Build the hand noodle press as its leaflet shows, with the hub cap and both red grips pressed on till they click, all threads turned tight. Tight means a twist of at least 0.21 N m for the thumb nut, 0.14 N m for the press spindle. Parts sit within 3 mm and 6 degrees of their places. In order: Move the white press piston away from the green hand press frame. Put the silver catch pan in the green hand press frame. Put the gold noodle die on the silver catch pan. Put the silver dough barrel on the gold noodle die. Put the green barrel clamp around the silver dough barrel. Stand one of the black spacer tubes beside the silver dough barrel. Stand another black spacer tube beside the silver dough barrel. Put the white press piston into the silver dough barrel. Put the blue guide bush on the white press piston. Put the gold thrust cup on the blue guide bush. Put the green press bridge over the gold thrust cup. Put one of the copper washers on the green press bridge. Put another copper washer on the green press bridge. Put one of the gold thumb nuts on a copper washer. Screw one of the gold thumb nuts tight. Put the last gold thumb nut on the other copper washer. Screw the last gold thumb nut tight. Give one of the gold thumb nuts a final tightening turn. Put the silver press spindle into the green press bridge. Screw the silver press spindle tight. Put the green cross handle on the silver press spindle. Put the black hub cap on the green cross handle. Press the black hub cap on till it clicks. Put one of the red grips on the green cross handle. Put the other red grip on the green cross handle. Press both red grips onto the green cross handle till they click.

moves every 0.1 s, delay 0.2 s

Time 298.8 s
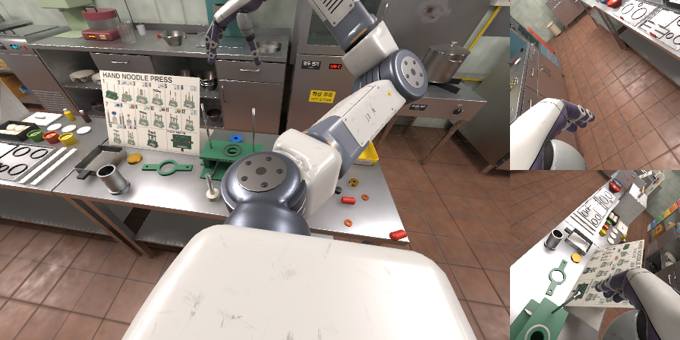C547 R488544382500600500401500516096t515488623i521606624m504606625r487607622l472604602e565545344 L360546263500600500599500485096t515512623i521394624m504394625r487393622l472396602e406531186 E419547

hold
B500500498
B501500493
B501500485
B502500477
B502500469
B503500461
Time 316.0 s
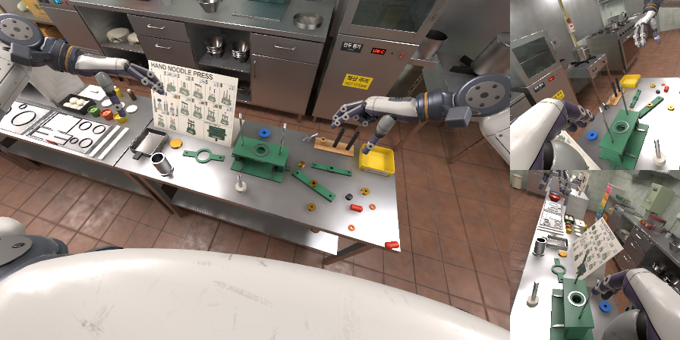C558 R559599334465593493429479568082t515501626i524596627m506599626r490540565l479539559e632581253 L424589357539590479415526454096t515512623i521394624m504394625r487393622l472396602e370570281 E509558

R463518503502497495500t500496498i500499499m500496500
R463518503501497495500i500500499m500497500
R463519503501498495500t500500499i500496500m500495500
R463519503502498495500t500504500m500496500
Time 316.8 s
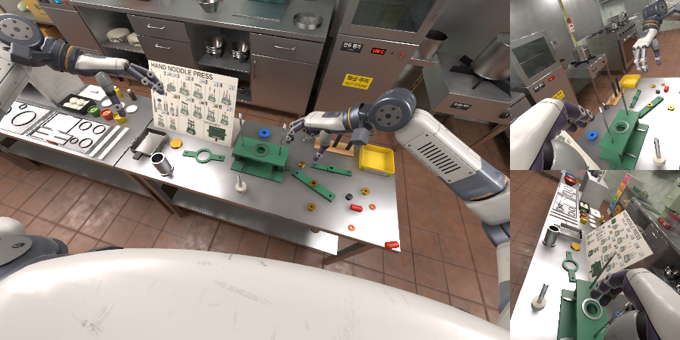C558 R533612336477597494423486563072t515503625i524591626m506589626r490540566l478539560e621590268 L424589357539590479415526454096t515512623i521394624m504394625r487393622l472396602e370570281 E509558

R463519502502498495500t500504500i500496500m500495500
R463519503502498495500t500504500i500496500
R464519503502497495500t500504500i500496500m500495500
R464518503502497495500t500504500i500495500
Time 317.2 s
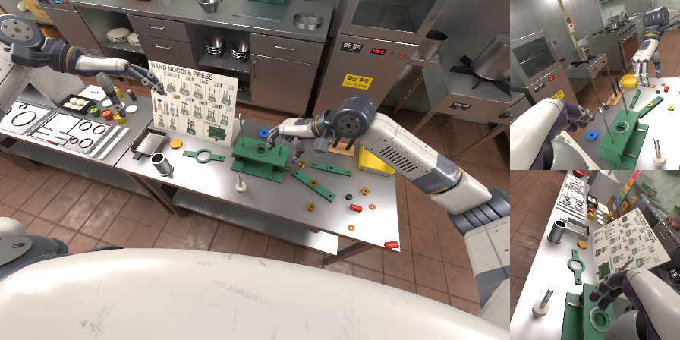C558 R518621337485599496421490560061t515508624i524585626m506583626r490540566l478539560e610594279 L424589357539590479415526454096t515512623i521394624m504394625r487393622l472396602e370570281 E509558

R463519502502498495500t500504500i500495500m500495500
R463519503502498495500t500504500i500495500
R463519503502498495500t500504500i500495500m500495500
R463519503502498495500t500504500i500495500
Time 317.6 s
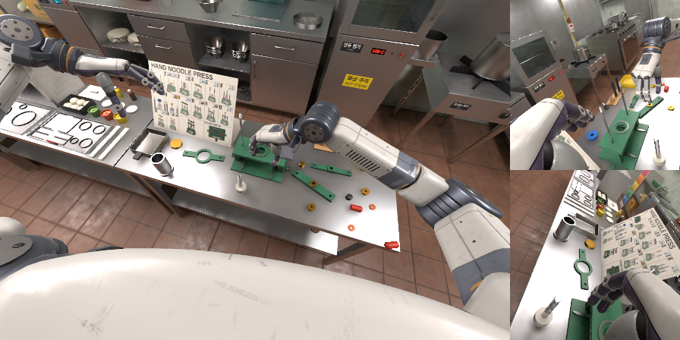C558 R504628339492600498418494557050t515513624i524579626m506577626r490540566l478539560e598598286 L424589357539590479415526454096t515512623i521394624m504394625r487393622l472396602e370570281 E509558

R464519502501498495500t500504500i500495500m500495500
R465520502501498495500t500504500i500495500
R473520502501498496500t500505500i500497500
R484519501t500505500
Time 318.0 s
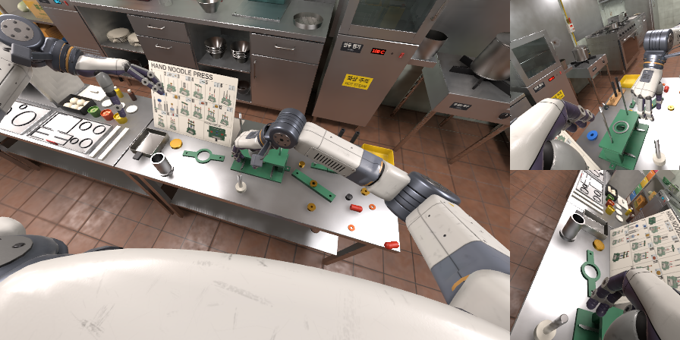C558 R491635340498600499416499555040t515517625i524572626m506572626r490540566l478539560e585601291 L424589357539590479415526454096t515512623i521394624m504394625r487393622l472396602e370570281 E509558

R494514500t500504499i500498499m500498499
R499507500t500508498i500495499m500495498r500501498l501500498
R500502500t500501500i500501500m501500500r500501500l501500500
Rr500500501
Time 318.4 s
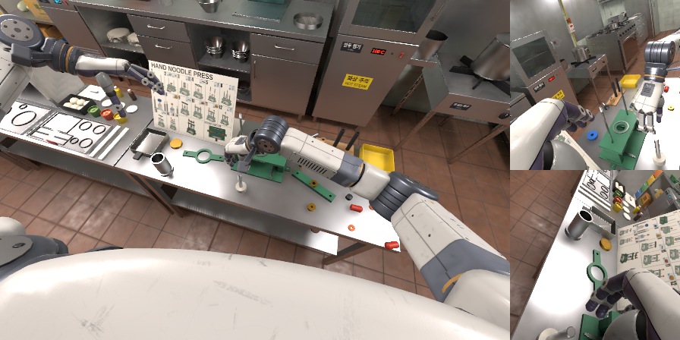C558 R487641340500600499416501554030t515524624i524569625m506569625r490540565l479539559e580602292 L424589357539590479415526454096t515512623i521394624m504394625r487393622l472396602e370570281 E509558

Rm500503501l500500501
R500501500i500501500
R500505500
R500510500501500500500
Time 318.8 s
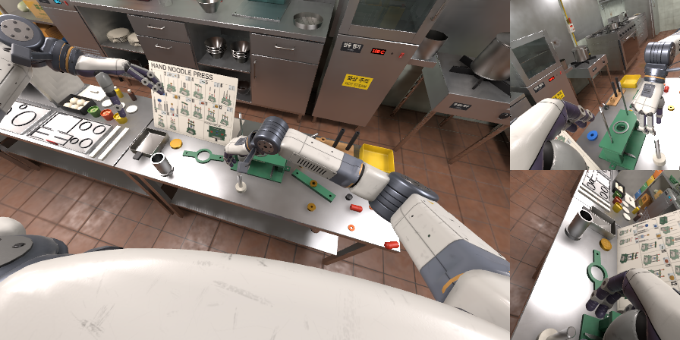C558 R487641340500600500416500554033t515523624i524571625m506571625r490540566l479539560e581603292 L425589357539590479415526454096t515512623i521394624m504394625r487393622l472396602e370570281 E509558

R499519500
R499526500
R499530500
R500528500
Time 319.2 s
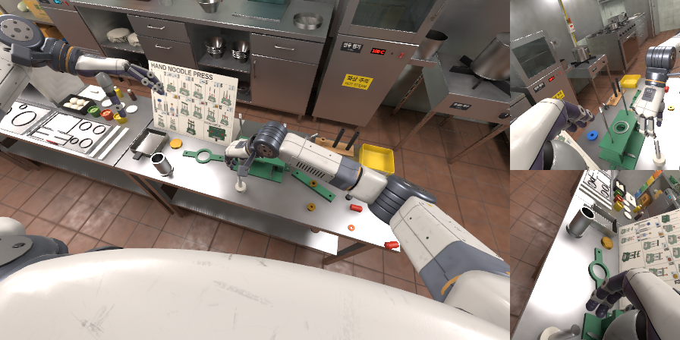C558 R486647340500600500416500554033t515523624i524571625m506571625r490540566l479539560e580605290 L424589357539590479415526454096t515512623i521394624m504394625r487393622l472396602e370570281 E509558

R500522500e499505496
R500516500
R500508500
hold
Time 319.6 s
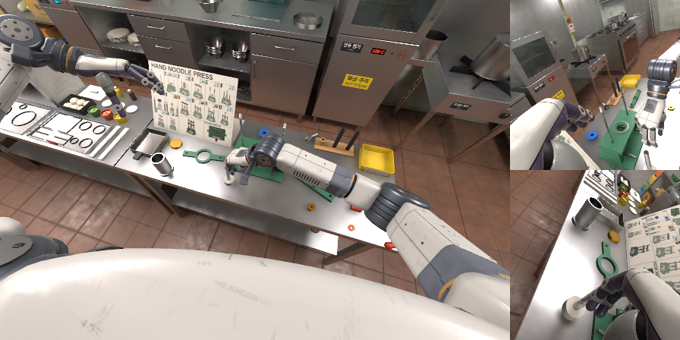C558 R486656340500600500416500554033t515523624i524571625m506571625r490540566l479539560e579607288 L424589357539590479415526454096t515512623i521394624m504394625r487393622l472396602e370570281 E509558

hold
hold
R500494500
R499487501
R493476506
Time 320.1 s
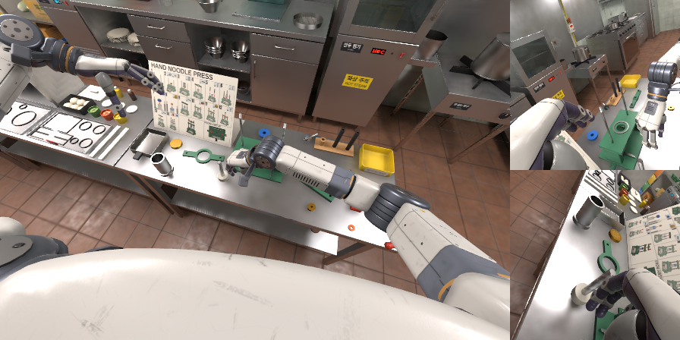C558 R486657340500600501416500554033t515523624i524571625m506571625r490540566l479539560e579608288 L424589357539590479415526454096t515512623i521394624m504394625r487393622l472396602e370570281 E509558

R484470511
R472467519
R463470525
R460474527
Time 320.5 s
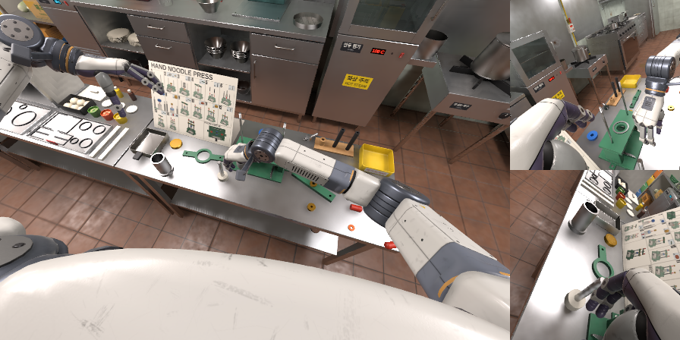C558 R483648343500600501416500554033t515523624i524571625m506571625r490540566l479539560e574604293 L424589357539590479415526454096t515512623i521394624m504394625r487393622l472396602e370570281 E509558

R463480525e462476521
R475492517500500501500e476480515
R488504509e489488508
hold
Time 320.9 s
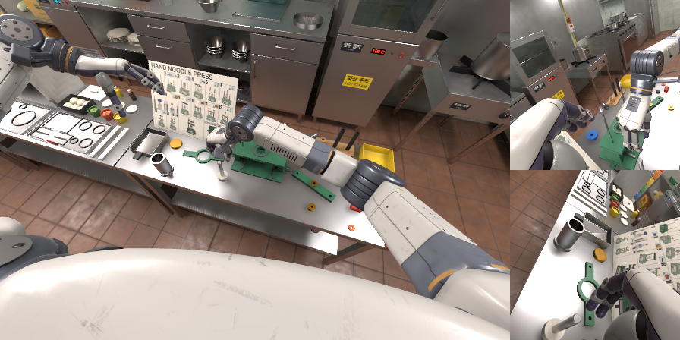C558 R469639352500600500416500554033t515523624i524571625m506571625r490540566l479539560e560595301 L425589357539590479415526454096t515512623i521394624m504394625r487393622l472396602e370570281 E509558

hold
R500501500
R500501500
hold
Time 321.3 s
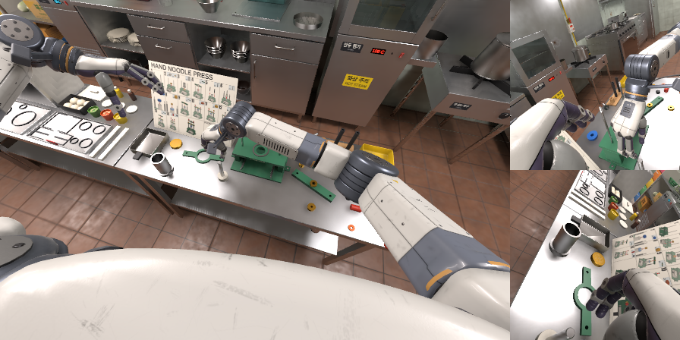C558 R467641354499600500416500554033t515523624i524571625m506571625r490540566l479539560e559595301 L424589357539590479415526454096t515512623i521394624m504394625r487393622l472396602e370570281 E509558

R500503500
R500507500e500498501
R500515499e500497502
R500523500500500499500e500495503
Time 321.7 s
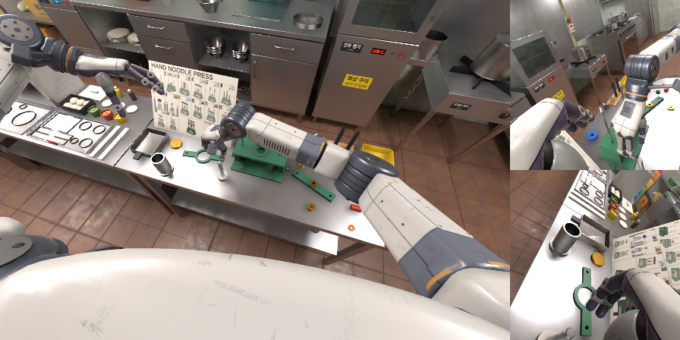C558 R467641354499600500416499554033t515523624i524571625m506571625r490540566l479539560e559595301 L424589357539590479415526454096t515512623i521394624m504394625r487393622l472396602e370570281 E509558

R500530499e498497502
R499530500e496500500
R500525500e496504498
R500519500
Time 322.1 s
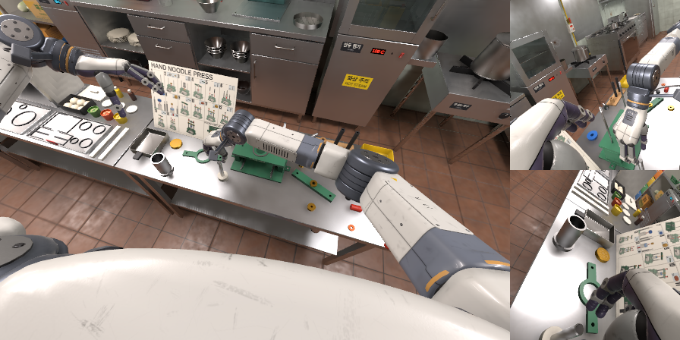C558 R467650354500600500416500554033t515523624i524571625m506571625r490540566l479539560e559594302 L424589357539590479415526454096t515512623i521394624m504394625r487393622l472396602e370570281 E509558

R500512500
R499506499
hold
R500500500
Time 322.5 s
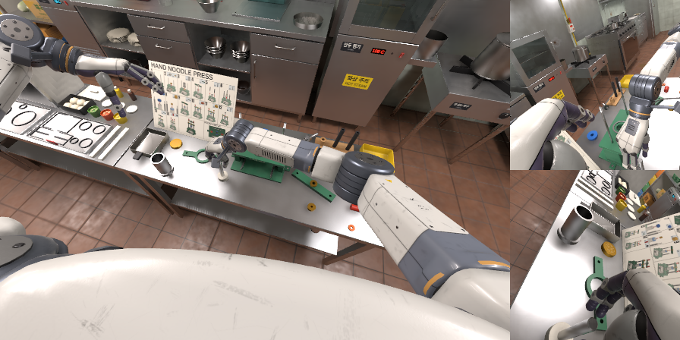C558 R467657354500600500416500554033t515523624i524571625m506571625r490540566l479539560e558595301 L424589357539590479415526454096t515512623i521394624m504394625r487393622l472396602e370570281 E509558

hold
Rt500505500i500496500m500495500
hold
Rt500505500i500496500m500495500
Rt500504500i500496500m500495500
